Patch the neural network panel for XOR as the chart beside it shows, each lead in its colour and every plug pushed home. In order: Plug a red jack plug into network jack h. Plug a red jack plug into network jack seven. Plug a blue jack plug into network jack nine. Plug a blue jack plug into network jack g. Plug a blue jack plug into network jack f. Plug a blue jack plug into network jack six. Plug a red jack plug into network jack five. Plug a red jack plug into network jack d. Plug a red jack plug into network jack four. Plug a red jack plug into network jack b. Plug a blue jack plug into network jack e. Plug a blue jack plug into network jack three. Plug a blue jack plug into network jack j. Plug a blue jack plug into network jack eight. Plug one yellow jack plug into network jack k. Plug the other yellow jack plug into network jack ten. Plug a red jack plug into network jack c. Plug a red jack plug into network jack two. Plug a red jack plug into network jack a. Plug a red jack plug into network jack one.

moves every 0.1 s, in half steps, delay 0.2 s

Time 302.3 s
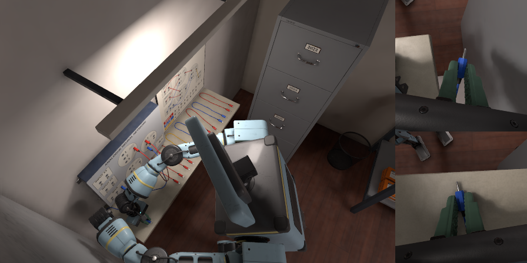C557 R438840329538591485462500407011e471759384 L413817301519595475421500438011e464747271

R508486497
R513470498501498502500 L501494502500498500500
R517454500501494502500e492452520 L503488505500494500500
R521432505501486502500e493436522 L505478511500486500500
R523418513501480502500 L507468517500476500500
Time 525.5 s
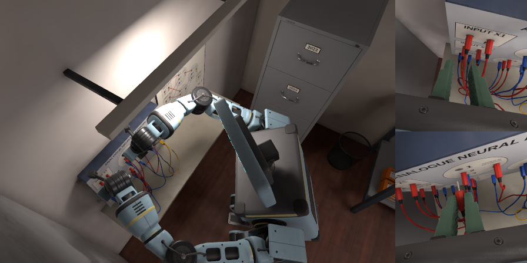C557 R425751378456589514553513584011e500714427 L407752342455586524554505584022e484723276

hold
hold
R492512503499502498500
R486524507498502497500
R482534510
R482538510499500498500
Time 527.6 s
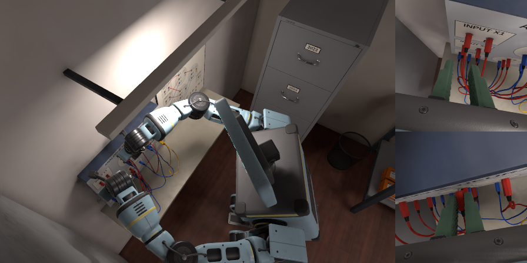C557 R417761382459590512554513583011e497721426 L408752342455586524554505584022e484723275

R492502506
R497504502
R499502503
R499502503
hold
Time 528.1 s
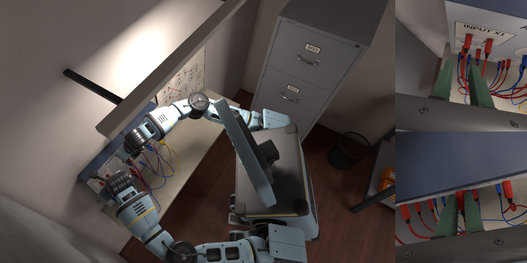C557 R416761382458590512554514583011e497721426 L408752343455586524554505584022e484723275

hold
R499502503502500499511
hold
hold
hold
R502496496
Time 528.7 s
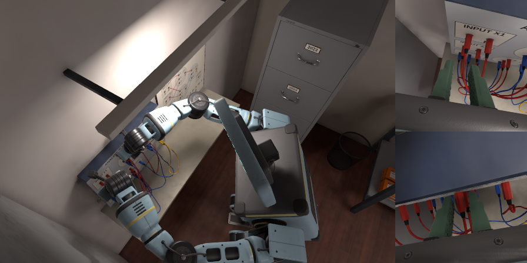C557 R416762383458590513554513583022e497721426 L408752343455586524554505584022e484723275

R505490497
R512482497501502502500
R522472493 L503500498500498500500
R539464486500506500500 L512498489501494497500
R557464478499514496500 L524494479498488494500
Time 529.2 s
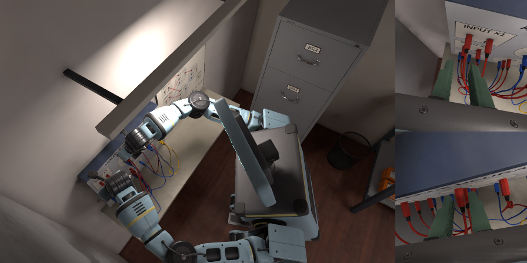C557 R418759382458590514555513583022e498720426 L408752343455586524554505584022e484723275

R575470468498522489500 L537492470497482492500
R588478459494530485500 L549490462496478491500
R595482454493532486500 L558486453498476489500
R598482452494530487500 L564482451498478489500
R596476449495524489500 L570476450499484491500
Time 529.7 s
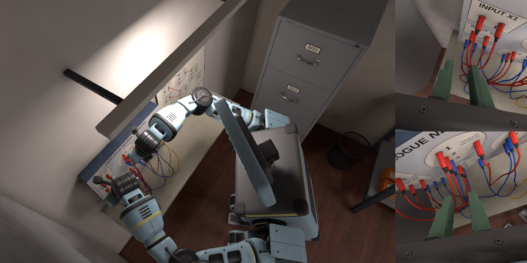C557 R437751374467593518570511570022e500713426 L417750335457589516541504591022e486720269

R595470444494516492500e515464480 L578470447499490496500
R588470447497508495500e524450479 L578470447501494497500
R576472452e525452476 L572470453
R557476463 L557476463499500498500
R537484477 L537484477
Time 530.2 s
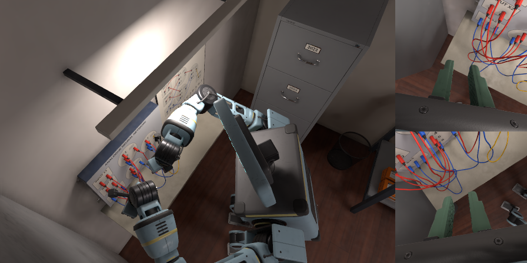C557 R461743361476595519581509558022e504704421 L436743321460591510530502595022e494716253

R518492488 L519492489
R507498495 L507496495
R502500499
hold
hold
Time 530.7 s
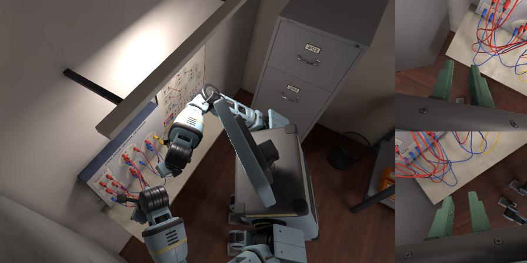C557 R468740356477595519581508558022e507700418 L444740317460591510530503595022e498715246

hold
hold
R499500498
hold
hold
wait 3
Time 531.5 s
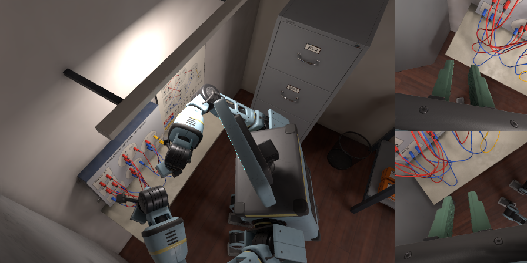C557 R468740356477595519581508558022e506700418 L444740317460591510530503595022e498715246

hold
hold
hold
hold
hold
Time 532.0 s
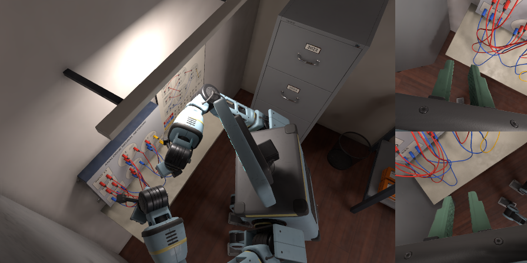C557 R468740356477595519581508558022e506700418 L444740317460591510530503595022e498715246

done
